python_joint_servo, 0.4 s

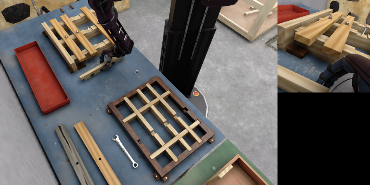R joints -9 71 -80 96 18 -67 -131, 26 -491 30, 23 -36 -90, -84 -54 0, 14, tips 13 25 104, 20 51 105, 5 51 105, -8 34 54, -18 33 49. Torso joints 831. Base. Camera 779 -386 875, -55 6 -84, 11 99 1
arm.servo_j([-0.165, 1.241, -1.388, 1.673, 0.322, -1.167, -2.287])
arm.gripper.move(0.014)
arm.move_thumb(0.013, 0.025, 0.104)
arm.move_index(0.020, 0.051, 0.105)
arm.move_middle(0.005, 0.051, 0.105)
arm.move_ring(-0.008, 0.034, 0.054)
arm.move_little(-0.018, 0.033, 0.049)
torso.move(0.831)
base.move(0.000, 0.000, 0.000)

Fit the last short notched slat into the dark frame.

arm.servo_j([-0.180, 1.344, -1.389, 1.824, 0.321, -1.211, -2.252])
arm.gripper.move(0.000)
arm.move_thumb(0.014, 0.039, 0.100)
arm.move_index(0.019, 0.045, 0.104)
arm.move_middle(0.005, 0.046, 0.103)
arm.move_ring(-0.008, 0.034, 0.051)
arm.move_little(-0.017, 0.033, 0.046)
